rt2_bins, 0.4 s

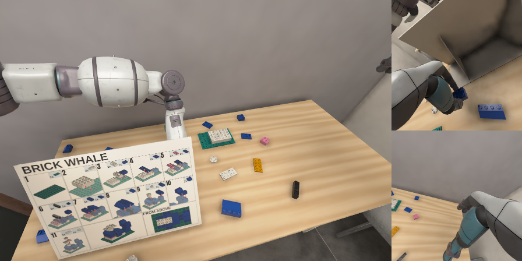R 654 -397 405, 0 0 -100, 100 0 0, 119, tips 21 -14 152, 30 130 154, 6 130 155. L 590 160 79, 1 -1 -100, 89 46 1, 12, tips 21 -35 153, 23 -81 155, 9 -54 82. Base. Head 11 46. Camera 225 15 595, 68 13 -72, 19 -98 0

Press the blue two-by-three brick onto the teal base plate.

0 128 128 128 128 128 128 0 128 128 128 128 128 128 128 128 128 188 90 130 128 127 122 255 128 128 128 128 128 128 128 127 126 128 128 128 128 128
